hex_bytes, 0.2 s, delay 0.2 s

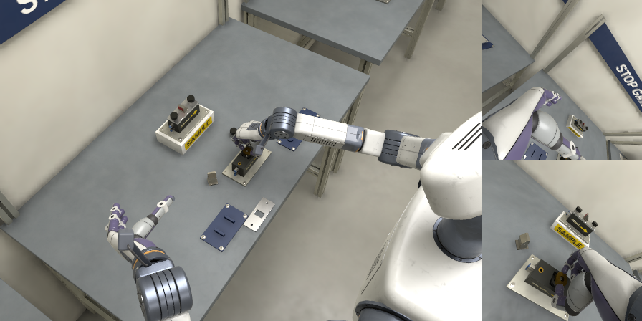R 17 1114 823, -1 100 0, -84 -1 55, 13, tips 17 26 106, 18 64 108, 6 45 63, -10 42 57, -22 41 52. L -191 732 413, 15 25 96, 92 -39 -4, 96, tips 15 12 123, 21 -106 124, 4 -106 125, -13 -107 122, -28 -104 102. Camera 1175, 0 82 58, 100 0 0

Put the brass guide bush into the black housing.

8037FD833800800800FFF800800800800800800800800800800800800800800800800800800800800800000800800800800800800800800800800800800800800800
